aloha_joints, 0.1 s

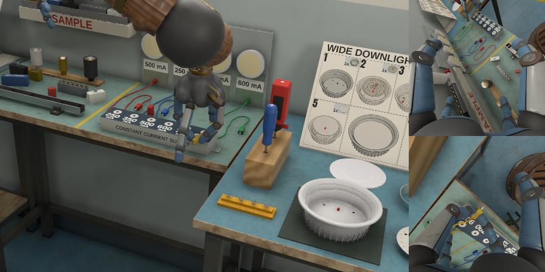R joints 71 62 -111 102 57 -76 -67, 578 -366 839, 1 1 -100, -29 96 0, 10, tips 0 -14 179, 116 0 177, 0 15 179, -116 0 176. L joints 49 23 -38 106 67 -106 34, 649 212 1065, 16 -72 -67, -97 -25 4, 195, tips 0 110 179, 110 0 179, 0 -110 179, -110 0 179. Torso joints 484. Camera -372 -1094 1476, 71 53 -47, 62 -78 6
[0.854, 0.402, -0.658, 1.850, 1.161, -1.853, 0.592, 1.00, 0.000, 0.110, 0.179, 0.110, 0.000, 0.179, 0.000, -0.110, 0.179, -0.110, 0.000, 0.179, 1.242, 1.077, -1.944, 1.775, 0.990, -1.334, -1.169, 0.05, 0.000, -0.014, 0.179, 0.116, 0.000, 0.177, 0.000, 0.015, 0.179, -0.116, 0.000, 0.176, 0.484]

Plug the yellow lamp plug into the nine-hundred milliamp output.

[0.855, 0.401, -0.658, 1.853, 1.161, -1.853, 0.592, 1.00, 0.000, 0.110, 0.179, 0.110, 0.000, 0.179, 0.000, -0.110, 0.179, -0.110, 0.000, 0.179, 1.233, 1.071, -1.949, 1.758, 0.986, -1.335, -1.170, 0.00, 0.000, -0.010, 0.176, 0.119, 0.000, 0.176, 0.000, 0.009, 0.175, -0.119, 0.000, 0.176, 0.484]
